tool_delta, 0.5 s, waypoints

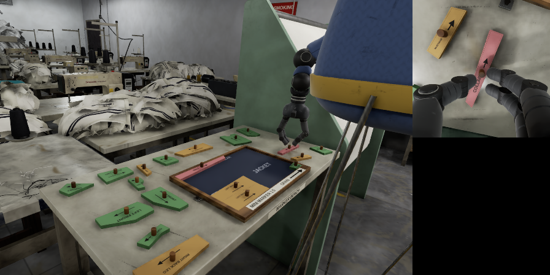R 405 381 1092, 0 100 0, -87 0 50, 15, tips 0 -19 176, 15 18 178, -15 18 177. Base. Camera 427, 2 33 94, 100 -5 0

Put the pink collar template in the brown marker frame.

R500501512500500500496t500503500i500497500m500497500 B500499500
